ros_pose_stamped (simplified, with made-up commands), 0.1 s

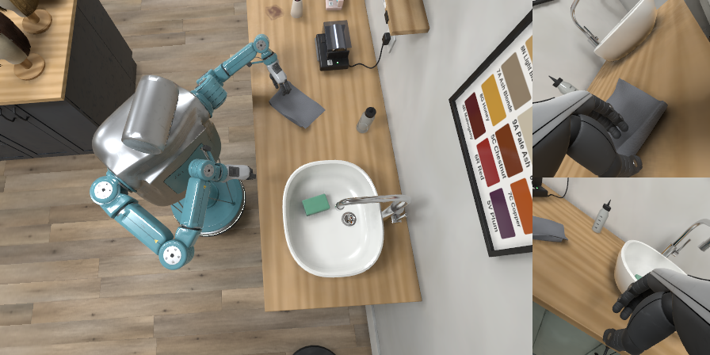R 313 116 1046, -7 12 -99, 76 65 2, 25, tips 15 26 124, 21 66 125, 4 67 125. L 127 557 907, 18 -2 -98, -97 15 -18, 38, tips 15 -20 124, 21 -73 125, 4 -73 125. Camera 671 -85 2260, -22 20 -95, 75 66 -4
right_pose: {position: {x: 0.3126, y: 0.1160, z: 1.0462}, orientation: {x: -0.417, y: -0.906, z: -0.039, w: 0.057}}
right_gripper: {position: 0.0251}
right_thumb: {thumb_x: 0.0149, thumb_y: 0.0264, thumb_z: 0.1242}
right_index: {index_x: 0.0212, index_y: 0.0664, index_z: 0.1254}
right_middle: {middle_x: 0.0044, middle_y: 0.0665, middle_z: 0.1249}
left_pose: {position: {x: 0.1271, y: 0.5567, z: 0.9068}, orientation: {x: -0.650, y: 0.754, z: -0.065, w: 0.064}}
left_gripper: {position: 0.0382}
left_thumb: {thumb_x: 0.0153, thumb_y: -0.0203, thumb_z: 0.1244}
left_index: {index_x: 0.0213, index_y: -0.0735, index_z: 0.1251}
left_middle: {middle_x: 0.0041, middle_y: -0.0735, middle_z: 0.1251}

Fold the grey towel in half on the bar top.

right_pose: {position: {x: 0.3125, y: 0.1160, z: 1.0462}, orientation: {x: -0.417, y: -0.906, z: -0.039, w: 0.057}}
right_gripper: {position: 0.0253}
right_thumb: {thumb_x: 0.0149, thumb_y: 0.0263, thumb_z: 0.1240}
right_index: {index_x: 0.0212, index_y: 0.0669, index_z: 0.1250}
right_middle: {middle_x: 0.0044, middle_y: 0.0670, middle_z: 0.1249}
left_pose: {position: {x: 0.1280, y: 0.5568, z: 0.9148}, orientation: {x: -0.654, y: 0.752, z: -0.062, w: 0.061}}
left_gripper: {position: 0.0422}
left_thumb: {thumb_x: 0.0153, thumb_y: -0.0173, thumb_z: 0.1244}
left_index: {index_x: 0.0213, index_y: -0.0765, index_z: 0.1251}
left_middle: {middle_x: 0.0041, middle_y: -0.0765, middle_z: 0.1251}
